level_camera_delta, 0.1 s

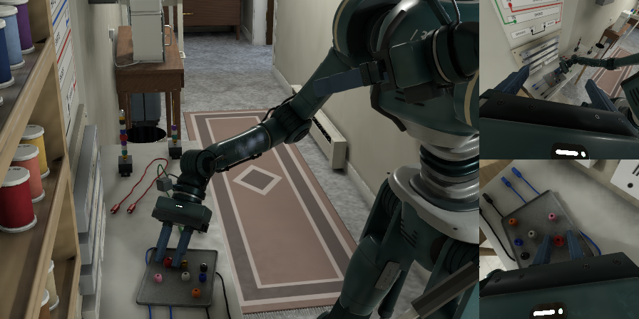R -134 697 987, -27 73 -64, -92 1 39, 30. L 148 233 731, -68 43 60, 69 9 72, 110. Base. Camera 719, 1 43 90, 100 -2 0

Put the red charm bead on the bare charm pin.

R500500500500500500495 L500500500 B500500500
